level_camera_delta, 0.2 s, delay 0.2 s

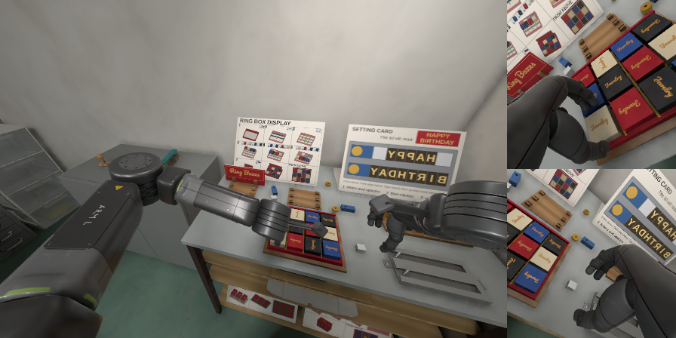R 299 371 244, -1 100 0, 26 0 96, 54, tips 15 12 124, 24 81 126, 7 81 125, -10 40 66, -21 39 60. L 74 483 325, 0 100 1, -26 1 -97, 54, tips 15 -12 124, 24 -81 125, 7 -81 126, -10 -40 61, -21 -39 56. Base. Head 15 31. Camera 543, -1 58 82, 100 2 0

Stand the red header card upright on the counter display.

R500500500500500500500t500500500i500500500m500500500r500500500l500500500 L485441539500500500492t500494500i499506500m500506500r500500504l500500503 B500500500
